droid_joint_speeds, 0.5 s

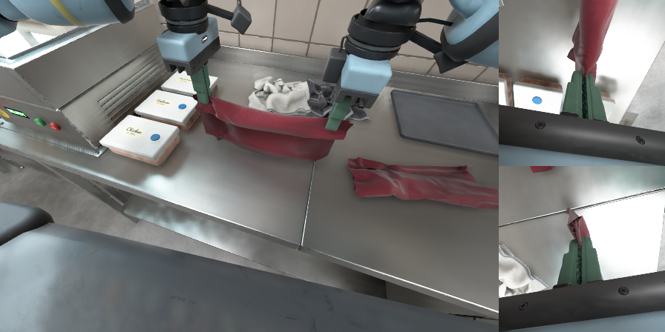R joints 133 25 -84 98 104 -100 -9, 483 -85 168, 1 1 -100, -99 11 -1, 3. L joints 139 37 -92 96 -73 98 -37, 512 176 169, 0 0 -100, -99 12 0, 3. Torso joints 381. Base. Head 12 54. Camera 195 15 393, 57 12 -81, 20 -98 0

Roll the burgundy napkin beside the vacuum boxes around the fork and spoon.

[-0.01, 0.02, 0.05, 0.13, 0.14, -0.03, 0.14, 0.99, 0.01, 0.07, 0.03, 0.16, 0.11, 0.06, 0.11, 1.00, 0.000, 0.000, 0.000, 0.000, 0.00, 0.00]
